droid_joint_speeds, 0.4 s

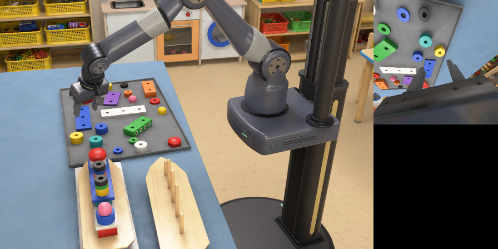R joints 2 52 64 -27 57 -100, 651 -104 145, 15 -39 -91, 93 38 0, 56. Torso joints 517. Base. Camera 794 1232 865, -29 -81 -51, -94 34 0

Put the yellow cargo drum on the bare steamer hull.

[0.19, 0.30, -0.08, -0.12, -0.52, -0.50, 0.50, 0.000, 0.000, 0.000, 0.000]
